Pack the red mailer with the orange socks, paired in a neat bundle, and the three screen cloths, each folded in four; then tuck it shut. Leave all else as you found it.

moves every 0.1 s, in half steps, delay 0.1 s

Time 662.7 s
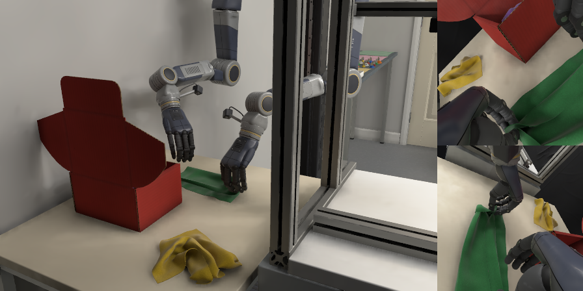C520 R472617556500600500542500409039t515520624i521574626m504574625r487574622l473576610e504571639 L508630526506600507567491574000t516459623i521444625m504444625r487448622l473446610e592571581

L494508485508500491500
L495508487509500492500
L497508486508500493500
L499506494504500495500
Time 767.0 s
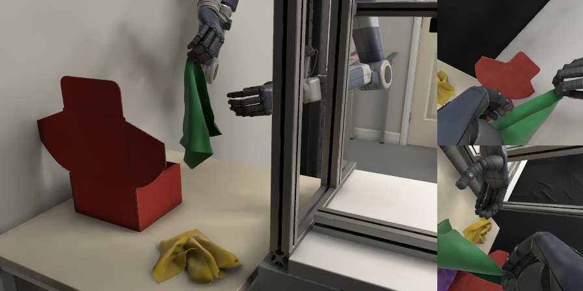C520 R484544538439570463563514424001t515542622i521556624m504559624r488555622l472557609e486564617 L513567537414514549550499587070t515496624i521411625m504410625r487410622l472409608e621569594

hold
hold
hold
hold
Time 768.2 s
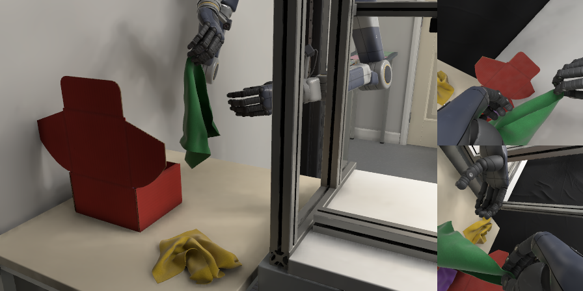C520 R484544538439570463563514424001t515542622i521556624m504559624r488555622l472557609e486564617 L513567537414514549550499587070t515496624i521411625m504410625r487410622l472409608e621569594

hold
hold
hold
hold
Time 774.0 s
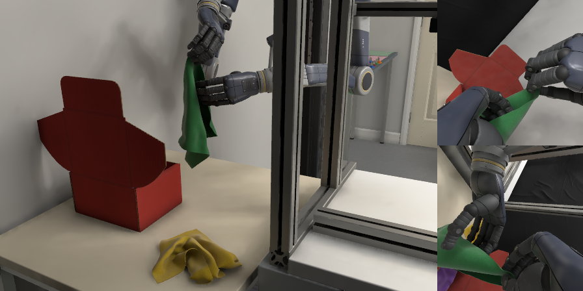C520 R484544538439570463563514424001t515542622i521556624m504559624r488555622l472557609e486564617 L491561545414514549550499587055t515488624i521418625m504418625r488418622l472416609e605572593

hold
hold
hold
hold
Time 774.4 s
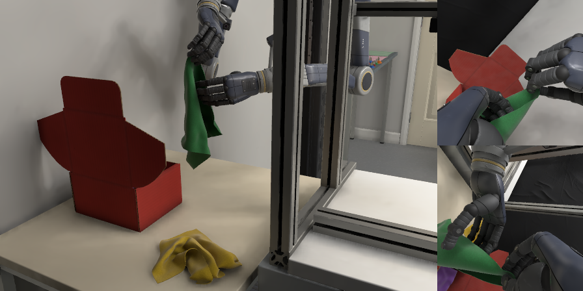C520 R484544538439570463563514424001t515542622i521556624m504559624r488555622l472557609e486564617 L491561544414514549550499587055t515488624i521418625m504418625r488418622l472416609e605572593

hold
hold
hold
hold
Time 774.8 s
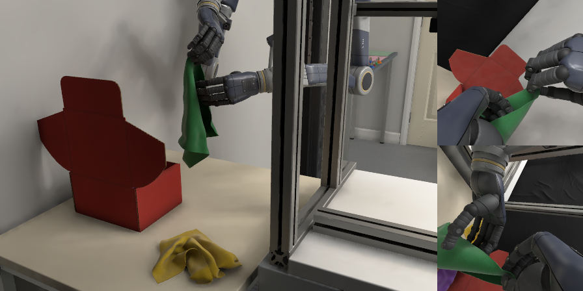C520 R484544538439570463563514424001t515542622i521556624m504559624r488555622l472557609e486564617 L491561544414514549550499587055t515488624i521418625m504418625r488418622l472416609e605572593

hold
hold
hold
hold
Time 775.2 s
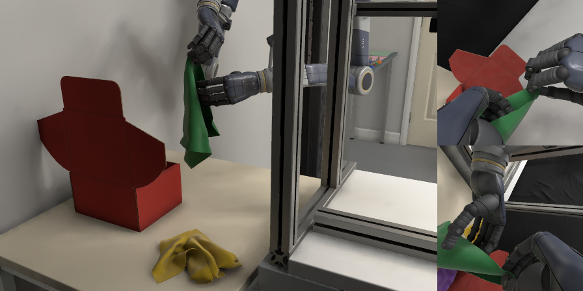C520 R484544538439570463563514424001t515542622i521556624m504559624r488555622l472557609e486564617 L491561544414514549550499587055t515488624i521418625m504418625r488418622l472416609e605572593

hold
hold
hold
hold
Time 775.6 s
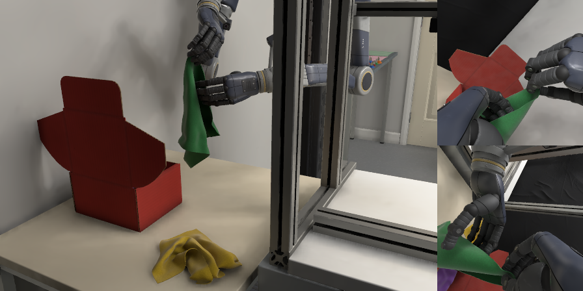C520 R484544538439570463563514424001t515542622i521556624m504559624r488555622l472557609e486564617 L491561544414514549550499587055t515488624i521418625m504418625r488418622l472416609e605572593

hold
hold
hold
hold
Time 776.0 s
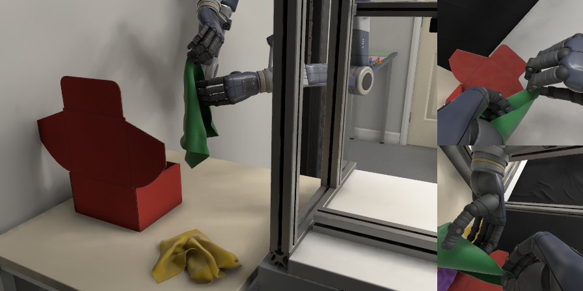C520 R484544538439570463563514424001t515542622i521556624m504559624r488555622l472557609e486564617 L491561544414514549550499587055t515488624i521418625m504418625r488418622l472416609e605572593

hold
hold
hold
hold
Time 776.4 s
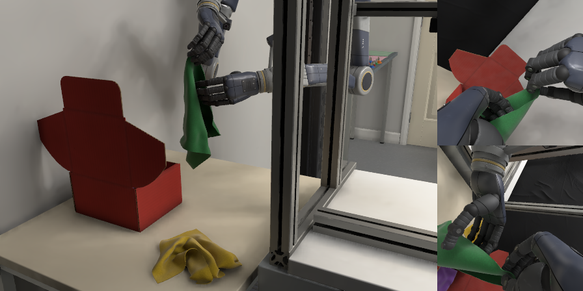C520 R484544538439570463563514424001t515542622i521556624m504559624r488555622l472557609e486564617 L491561544414514549550499587055t515488624i521418625m504418625r488418622l472416609e605572593

hold
hold
hold
hold
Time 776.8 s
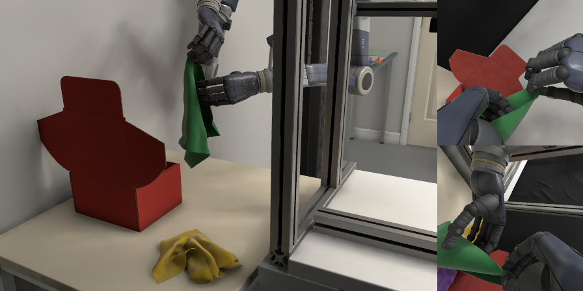C520 R484544538439570463563514424001t515542622i521556624m504559624r488555622l472557609e486564617 L491561544414514549550499587055t515488624i521418625m504418625r488418622l472416609e605572593

hold
hold
hold
hold
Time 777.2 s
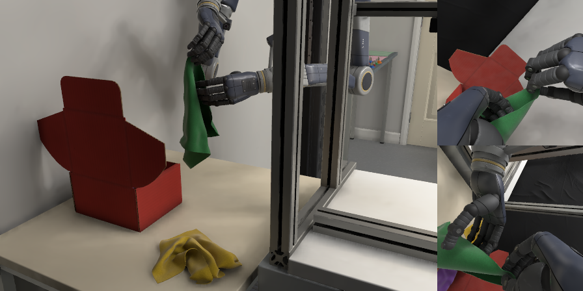C520 R484544538439570463563514424001t515542622i521556624m504559624r488555622l472557609e486564617 L491561544414514549550499587055t515488624i521418625m504418625r488418622l472416609e605572593

hold
hold
hold
hold
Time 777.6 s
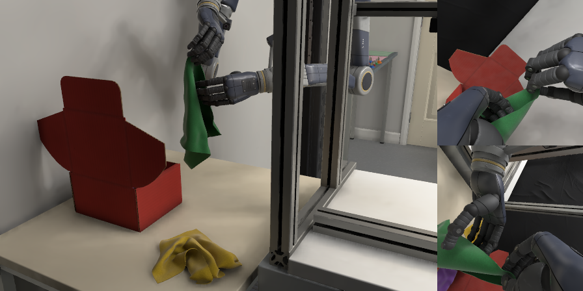C520 R484544538439570463563514424001t515542622i521556624m504559624r488555622l472557609e486564617 L491561544414514549550499587055t515488624i521418625m504418625r488418622l472416609e605572593

hold
L496502505499502498500
Rt501506498i499497499m500498500 L490506506498502497500
Rt501509497i499495499 L486508508495500496500
Rt502510496i499494498m500497499 L486508508495500496500
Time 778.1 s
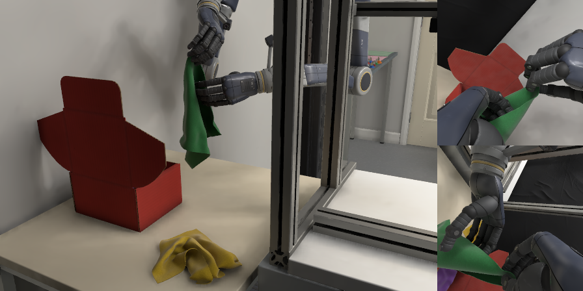C520 R484544538439570463563514424000t515542622i521556624m504559624r488555622l472557609e486564617 L490562545415515550550499586055t515488624i521418625m504418625r488418622l472416609e604572593

Rr500499500l500499500 L489508509496500493500
Ri500493498 L489508509
L492510507498500497500
Rt502509497 L496514505
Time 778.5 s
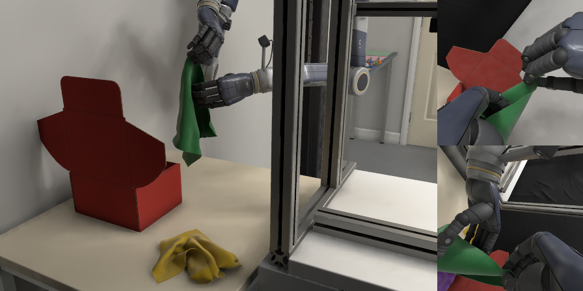C520 R484544538439570463563514424000t515543622i521557625m504556623r488554622l472556609e486564617 L487564546415520549550500587055t515488624i521418625m504418625r488418622l472416609e602572593

Rt502509497 L497516504
Rm500498500 L499516503
Rt502509496i499492497r500499500l500499500 L499516503
Rt502510496 L499516503
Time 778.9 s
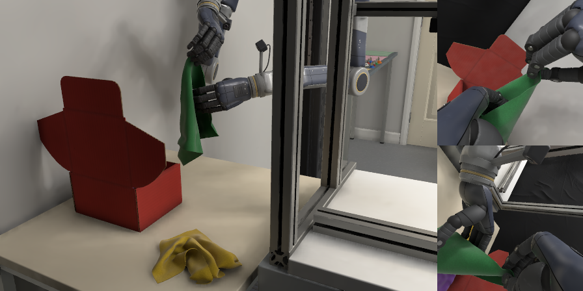C520 R484544538439570463563514424000t515544622i521557625m504557624r488554622l472556609e486564617 L486568547415521549550500587055t515488624i521418625m504418625r488418622l472416609e602572593

L497516504
L499516503
L499514503
L501514502
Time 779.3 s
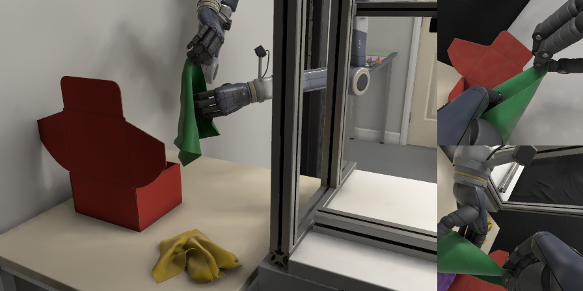C520 R484544538439570463563514424000t515544622i521557625m504556624r488553622l472555609e486564617 L485572547415521549550500587055t515488624i521418625m504418625r488418622l472416609e602572593

L501512502
L503512501
L501512502
L501514502
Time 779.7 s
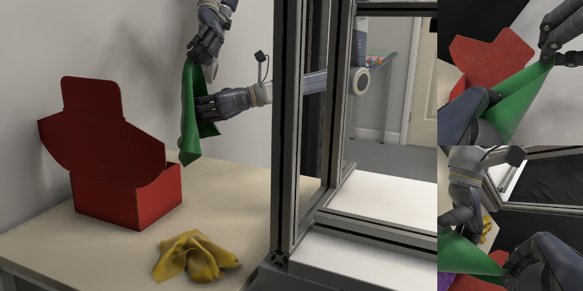C520 R484544538439570463563514424000t515544622i521557625m504556624r488553622l472555609e486564617 L485575547415521549550500587055t515488624i521418625m504418625r488418622l472416609e603572593

L501512502
L501512502
L501512502
L501512502
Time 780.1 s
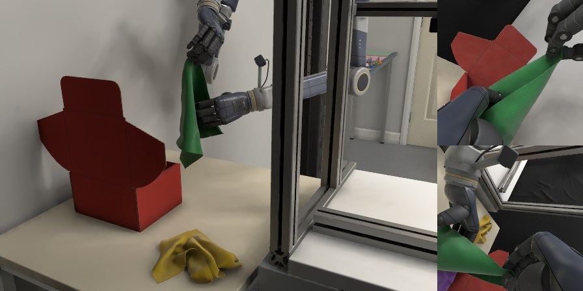C520 R484544538439570463563514424000t515544622i521557625m504556624r488553622l472555609e486564617 L485578547415521549550500587055t515488624i521418625m504418625r488418622l472416609e603572593

hold
hold
hold
hold
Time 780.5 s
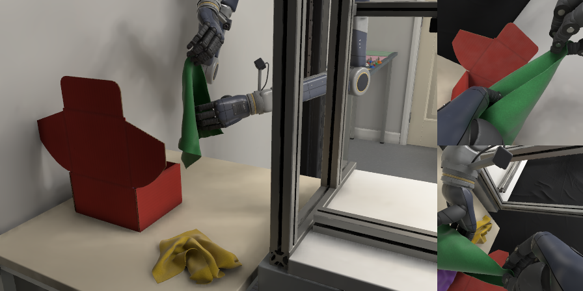C520 R484544538439570463563514424000t515544622i521557625m504556624r488553622l472555609e486564617 L485579547415521549550500587055t515488624i521418625m504418625r488418622l472416609e603572593

hold
hold
hold
hold
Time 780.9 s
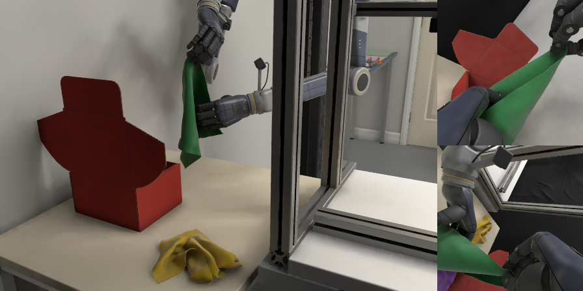C520 R484544538439570463563514424000t515544622i521557625m504556624r488553622l472555609e486564617 L485579547415521549550500587055t515488624i521418625m504418625r488418622l472416609e603572593

hold
hold
hold
hold
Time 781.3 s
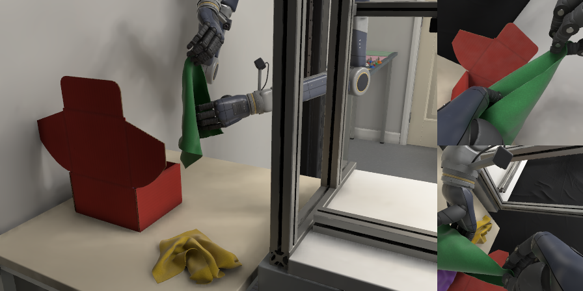C520 R484544538439570463563514424000t515544622i521557625m504556624r488553622l472555609e486564617 L485579547415521549550500587055t515488624i521418625m504418625r488418622l472416609e603572593

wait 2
L504506503
L504512503
L503512501
L503512501
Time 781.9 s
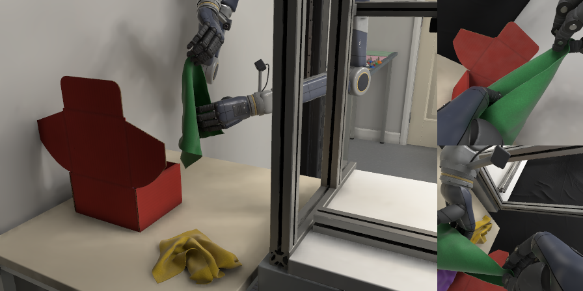C520 R484544538439570463563514424000t515544622i521557625m504556624r488553622l472555609e486564617 L485581547415521549550500587055t515488624i521418625m504418625r488418622l472416609e603572593

L503512501
L503512501
L503512501
L503512501
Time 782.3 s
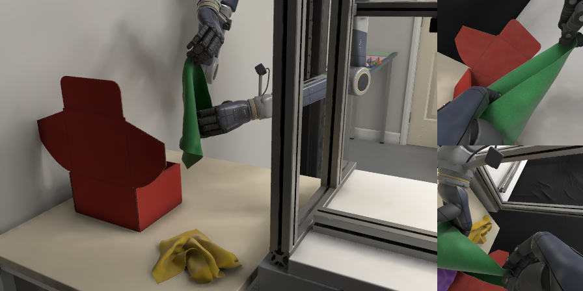C520 R484544538439570463563514424000t515544622i521557625m504556624r488553622l472555609e486564617 L485583547415521549550500587055t515488624i521418625m504418625r488418622l472416609e603572593

L503512501
L501512502
L501512502
L503512501
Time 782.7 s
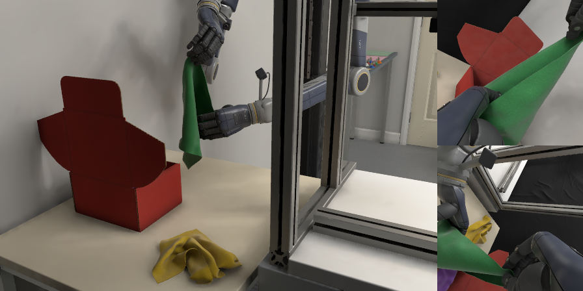C520 R484544538439570463563514424000t515544622i521557625m504556624r488553622l472555609e486564617 L486586547415521549550500587055t515488624i521418625m504418625r488418622l472416609e603572593

hold
hold
hold
hold
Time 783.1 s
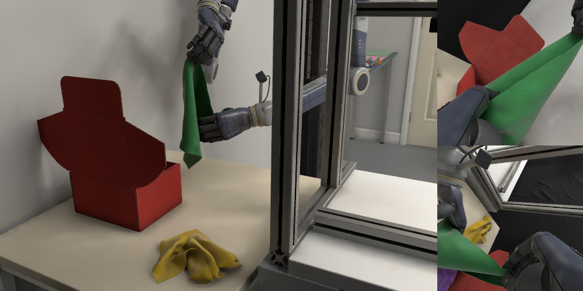C520 R484544538439570463563514424000t515544622i521557625m504556624r488553622l472555609e486564617 L486588546415521549550500587055t515488624i521418625m504418625r488418622l472416609e602572593

hold
hold
hold
hold
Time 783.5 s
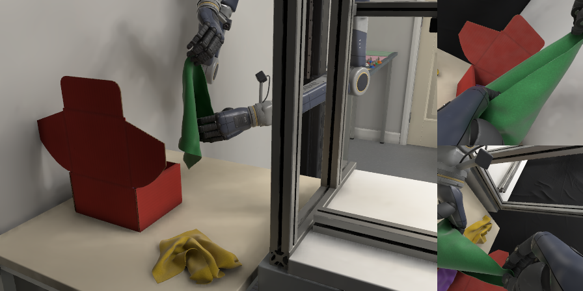C520 R484544538439570463563514424000t515544622i521557625m504556624r488553622l472555609e486564617 L486588546415521549550500587055t515488624i521418625m504418625r488418622l472416609e602572593

Rt502509497 L504508500
Rt502508498 L506516499
Rt502507498i500493498 L508518498
Rr500499500 L509516500
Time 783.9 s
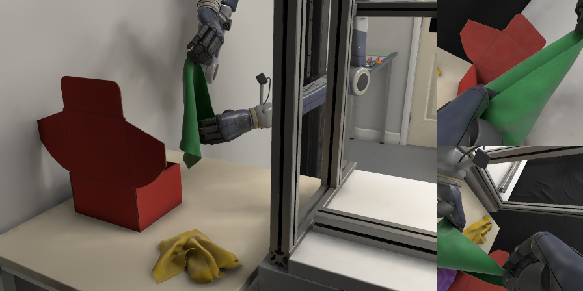C520 R484544538439570463563514424000t514544622i521557625m504556624r488553622l472555609e486564617 L486590546415521549550500587055t515488624i521418625m504418625r488418622l472416609e602572593

Rt502506498l500499500 L509518500
L510518497t500499500i500501500r500503499l500503500
Rm500498500 L513512495501500502500m500501500r500501499l501500500
Rt501506498 L518504495r500502500l500502500
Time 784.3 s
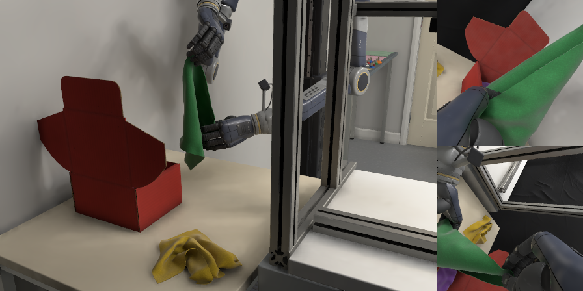C520 R484544538439570463563514424000t515544622i521557625m504556624r488552622l472554609e486564617 L488594545415521549550500587055t515488624i521418625m504418625r488418622l472417609e602572593

L519502494501500502500r500499500l500499500
Rr500499500 L519502494r500502500l500502500
Rl501499500 L519504494501500502500i500501500m500501500r500499500l500499500
L519502494t500499500r500502500l500502500
